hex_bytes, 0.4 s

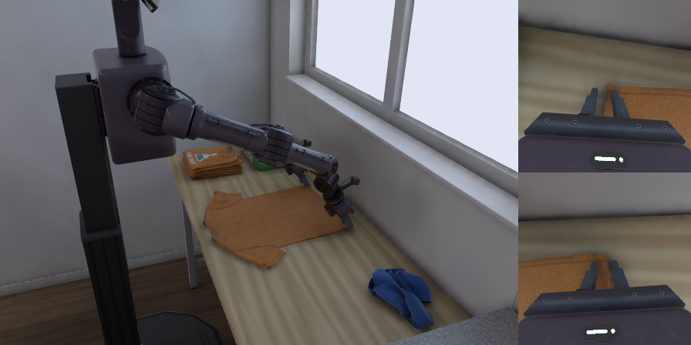R 295 863 1306, 42 89 17, 38 0 -93, 26. L 174 864 1613, 42 89 18, 38 1 -93, 26. Base. Camera 892, -1 45 89, 100 1 0

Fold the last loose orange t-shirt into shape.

8578486137FE801848BA27D17935E68017D283CB5F800800800
